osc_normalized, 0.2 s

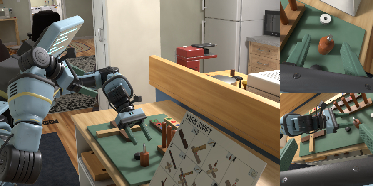R 397 -199 366, 60 63 -50, 48 -78 -41, 110. L 566 -77 107, 46 -59 -66, -79 -61 -1, 54. Base. Camera 664 -1414 682, -7 96 -28, 100 6 -3

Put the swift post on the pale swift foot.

[0.000, 0.000, 0.000, 0.000, 0.000, 0.000, -1.00, 0.029, -0.081, -0.076, 0.007, 0.001, -0.120, 0.02, 0.000, 0.000, 0.000]
